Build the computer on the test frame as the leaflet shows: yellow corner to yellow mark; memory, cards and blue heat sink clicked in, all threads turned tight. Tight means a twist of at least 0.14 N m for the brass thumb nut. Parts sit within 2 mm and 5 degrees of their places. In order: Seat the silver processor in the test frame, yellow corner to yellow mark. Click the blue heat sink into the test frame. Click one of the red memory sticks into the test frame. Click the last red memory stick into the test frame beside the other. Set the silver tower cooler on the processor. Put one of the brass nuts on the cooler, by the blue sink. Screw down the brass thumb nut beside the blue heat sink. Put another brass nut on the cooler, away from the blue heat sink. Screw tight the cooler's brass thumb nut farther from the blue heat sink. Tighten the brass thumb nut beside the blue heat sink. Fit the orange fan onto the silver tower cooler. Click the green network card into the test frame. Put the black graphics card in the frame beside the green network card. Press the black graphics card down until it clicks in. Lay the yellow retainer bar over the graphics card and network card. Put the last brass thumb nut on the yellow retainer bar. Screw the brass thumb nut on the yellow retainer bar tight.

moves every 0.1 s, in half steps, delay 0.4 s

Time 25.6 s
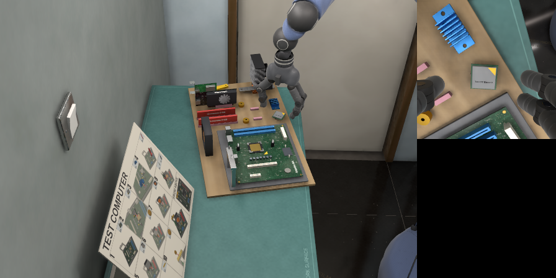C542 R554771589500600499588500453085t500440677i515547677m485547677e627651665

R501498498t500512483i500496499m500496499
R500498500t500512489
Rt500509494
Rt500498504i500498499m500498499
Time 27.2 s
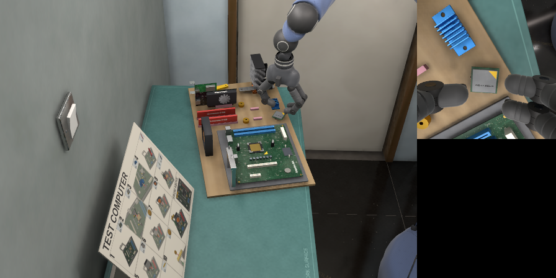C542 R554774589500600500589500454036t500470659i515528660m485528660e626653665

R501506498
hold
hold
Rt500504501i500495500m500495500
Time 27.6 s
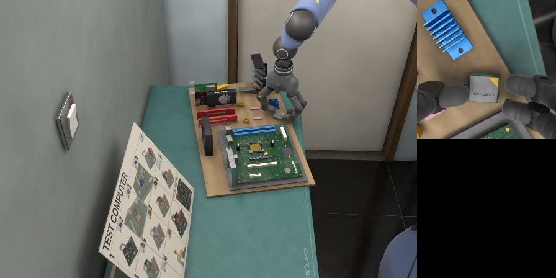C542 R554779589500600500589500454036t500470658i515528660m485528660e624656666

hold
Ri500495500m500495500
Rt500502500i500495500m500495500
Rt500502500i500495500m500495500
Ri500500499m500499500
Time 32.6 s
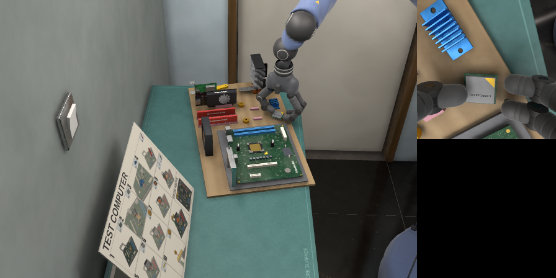C542 R554779589499600500589501454038t500467658i515527660m485527660e624656666

Rt500504500
Rt500504500
Rt500504499
Rt500504499
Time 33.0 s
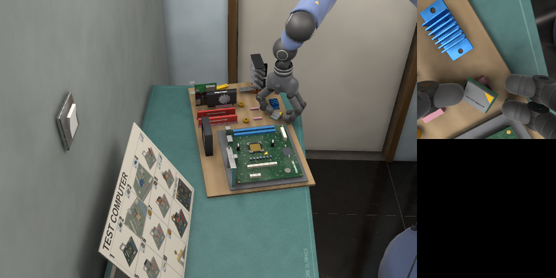C542 R554780589500600500589500454041t500465659i515528660m485528660e624656666

hold
hold
Rt500502500
hold
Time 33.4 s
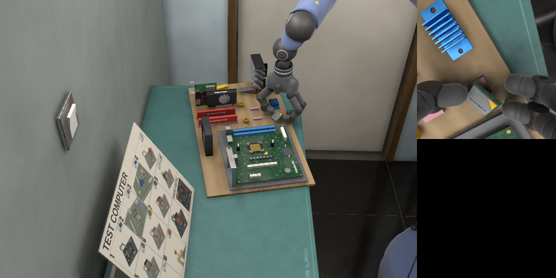C542 R554779589500600500589500454036t500469659i515528660m485528660e624656666

R502494497
R502478497
R501464498
R501456498t500499500e512480497
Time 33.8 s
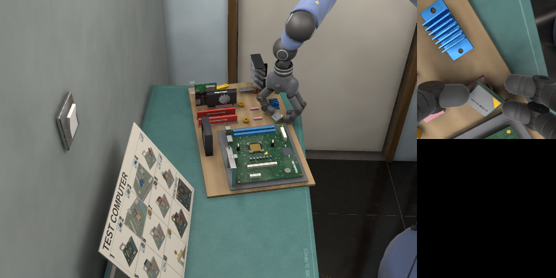C542 R554779589499600500589500454035t500471658i515528660m485528660e624656666

R501462498e511482495
R502476497
hold
R501498498
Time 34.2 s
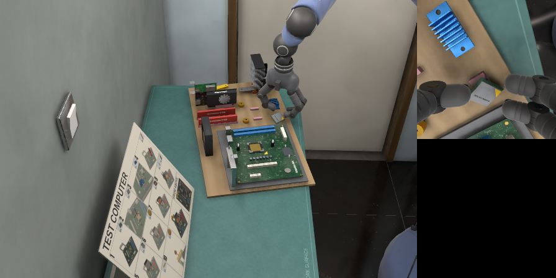C542 R554775589499600500589500454034t500472658i515528660m485528660e625654666

hold
hold
hold
hold
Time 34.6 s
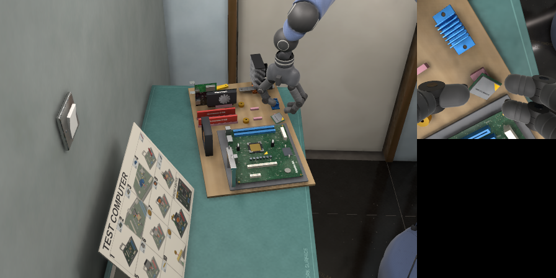C542 R554771589500600500589500454035t500471658i515528660m485528660e627651665

R501490496500510500500
R499484492500522500500
R496490485500536500500
R496504482500546500500
R494512484501546498500e480518493
R495514486500536500500e483516493
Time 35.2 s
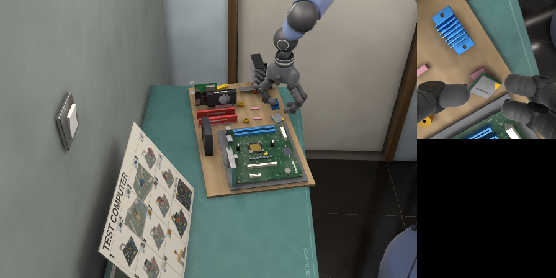C542 R554770588500600500585500447035t500471658i515528660m485528660e627651665

R497512490500524500500
R500512493500514500500
R501506496
hold
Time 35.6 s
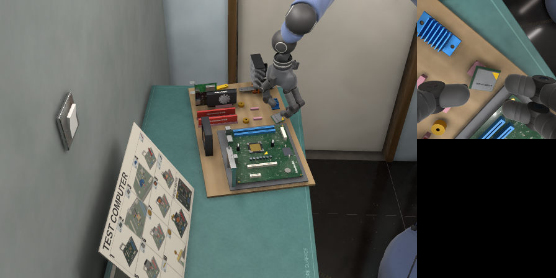C542 R552772585500600500565500424035t500471658i515528660m485528660e624654663

hold
hold
hold
R502508501500510500500
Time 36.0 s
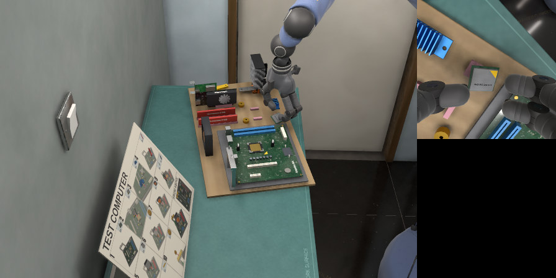C542 R552774585500600500560500420035t500471658i515528660m485528660e622656663

R500520503500518500500
R500530503500518500500
R502532501500514503500
R503526500500508503500
R503516500
hold
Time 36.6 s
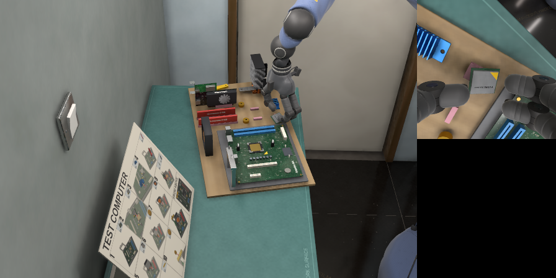C542 R552776585500600499555499416035t500471658i515528660m485528660e622658664

Rm500503504
Rm500504505
R503512500
Rt500499501m500504506
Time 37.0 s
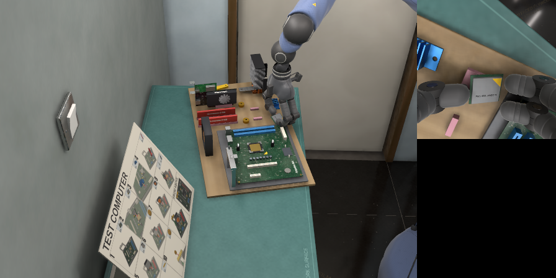C542 R552780585499600498549499413034t500471658i515528660m485526657e621661666

Rm500505506
Rm500505507
R503514500506500499500m500506507
hold
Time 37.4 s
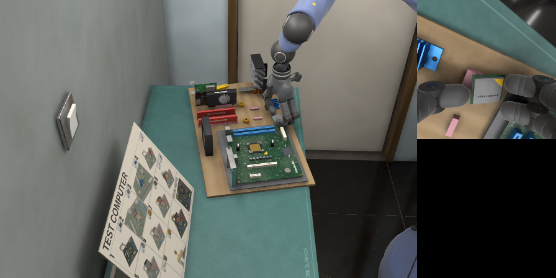C542 R552780585499600497549498413034t500471658i515528660m485526658e621662667

Rm500506506
Rm500506506
Rm500506506
Rm500506506
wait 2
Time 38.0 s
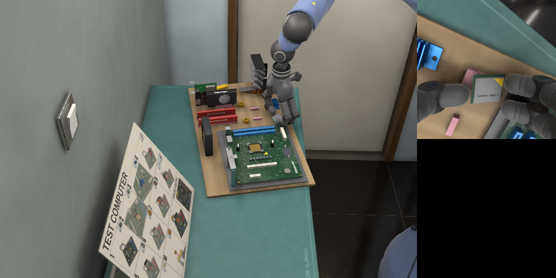C542 R552780585499600497549498413035t500470659i515528660m485527659e621662667

Rm500506505
hold
hold
hold
R503488502e499484484
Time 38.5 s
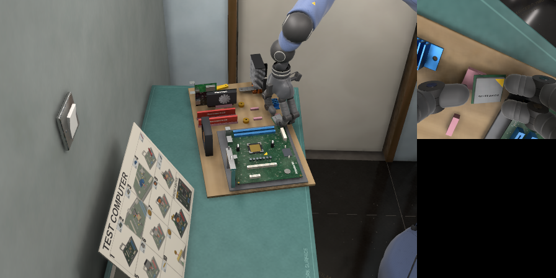C542 R552780585499600497549497413035t500470659i515528660m485528661e621662667

R503458510e512468487
R502418514m500502501e526454492
R503392520504496501500m500497496e538448498
R502392521502482501500m500495496e540448496
R502408518501464498500m500496497e533452492
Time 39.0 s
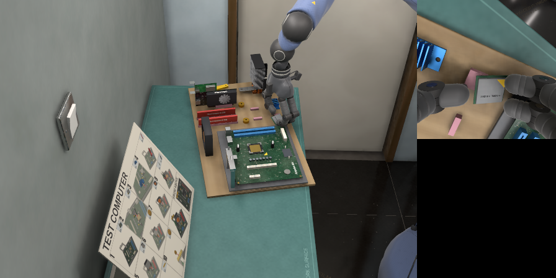C542 R552778586500600498549498413037t500470659i515528660m485532664e621661667

R500438510501444498500m500498498e522460486
R500466500503428500500
R501486496502420501500
R502492494502418501500e506482485
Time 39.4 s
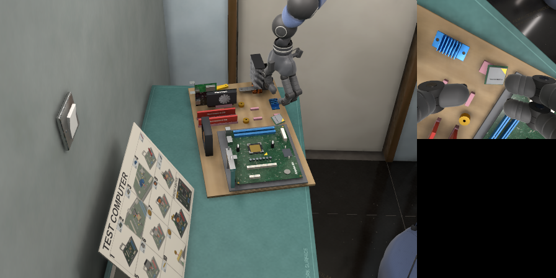C542 R552758591499600499557500418036t500470659i515528660m485529661e629650667

R503498492500418500500e504482484
R503498490500418500500e504484484
R503500492500418500500e503486485
R503500492500418500500e503492490
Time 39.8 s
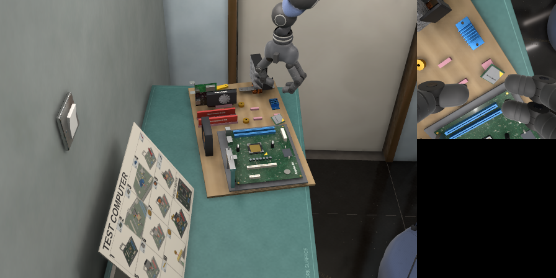C542 R552751591500600500594500465035t500470659i515528660m485528660e634642663

R501500491499418502500e492512504
R501498491499418502500e491512506
R500500493500418500500e497496493
R501500491502418501500e495502496
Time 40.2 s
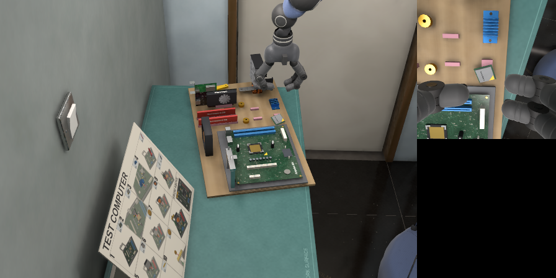C542 R552752590500600500598500517035t500470659i515528660m485528660e635639660

R501498491500420503500e491514506
R502498494500420500500
R502500494500418500500
R503500490500418500500e490510503
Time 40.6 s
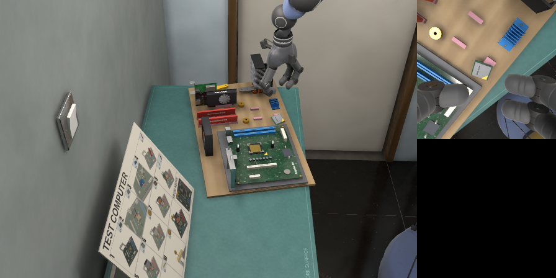C542 R552752588500600500565500576035t500470659i515528660m485528660e634638659

R503500492500418500500e488516506
R502508494500420500500e494506498
R501532491499428502500e486514499
R501558491500442500500e467544515
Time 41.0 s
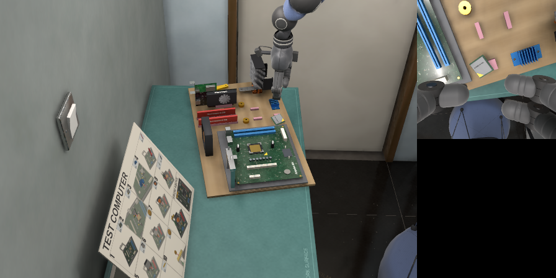C542 R552752587500600500518501598035t500470659i515528660m485528660e634638658

R501576498500464500500e460558521
R501576498500482500500
R502558497499492502500
R504536495
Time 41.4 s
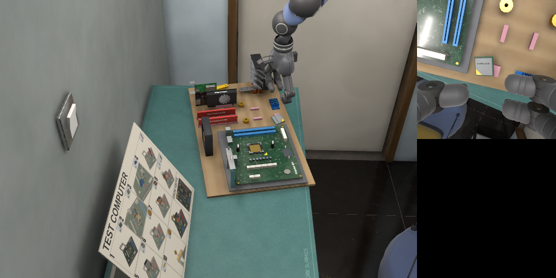C542 R552757586500600499463501593035t500470659i515528660m485528660e632640658

R504516498
hold
hold
hold
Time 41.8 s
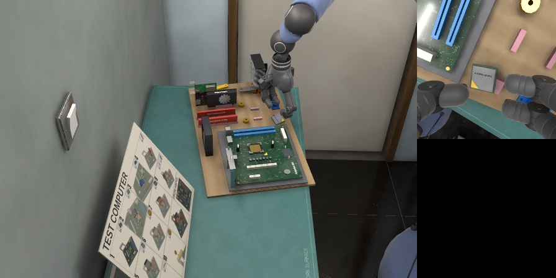C542 R552773586500600499451501587035t500470659i515528660m485528660e625650661

R502518497500510500500
R504536495501520498500
R504540495501518498500
R502528497
R504514498
